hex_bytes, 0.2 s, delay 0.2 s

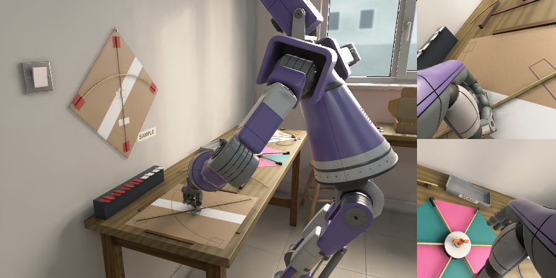R 303 366 1609, 0 100 0, -58 0 82, 96, tips 15 -12 123, 21 106 124, 4 106 125, -13 107 122. L -61 563 1051, 0 100 0, 41 0 -91, 0, tips 18 -37 107, 19 -52 107, 6 -43 71, -10 -40 63. Base. Camera 561, -1 27 96, 100 2 0

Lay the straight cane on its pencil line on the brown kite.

800800800800800800000800800800800800800800800800800800800800800800800800800FFF8008008008008008008008008008008007EE800800800
